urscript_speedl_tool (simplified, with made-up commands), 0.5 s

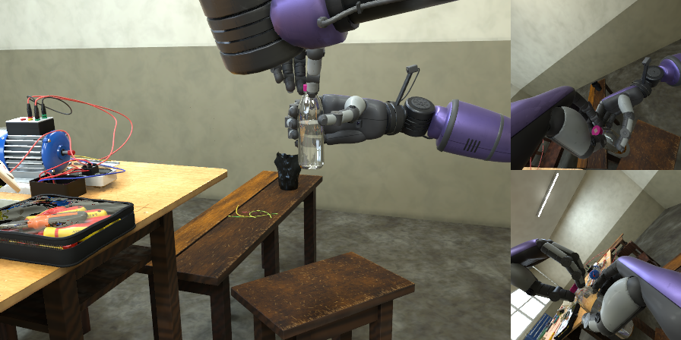R 124 228 1328, -62 0 -79, -79 -4 62, 57, tips 27 37 218, 36 121 220, 7 119 220, -22 120 213, -48 122 191. L 128 150 1325, 0 100 4, 2 4 -100, 20, tips 27 -59 217, 38 -106 220, 7 -104 219, -22 -99 213, -48 -102 191. Camera 1129, -1 26 97, 100 3 0

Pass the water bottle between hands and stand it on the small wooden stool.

right: speedl(in_tool([0.000, 0.000, 0.000, 0.00, 0.00, 0.00]), a=5)
right: rq_move(198)
right: set_thumb([0.002, 0.045, -0.008])
right: set_index([0.000, -0.022, -0.004])
right: set_middle([0.000, -0.005, -0.003])
right: set_ring([0.000, -0.006, -0.001])
right: set_little([0.000, -0.003, 0.000])
left: speedl(in_tool([0.000, 0.000, 0.000, 0.00, 0.00, 0.00]), a=5)
left: rq_move(248)
left: set_thumb([0.000, 0.000, 0.000])
left: set_index([0.000, 0.000, 0.000])
left: set_middle([0.000, 0.000, 0.000])
left: set_ring([0.000, 0.000, 0.000])
left: set_little([0.000, 0.000, 0.000])
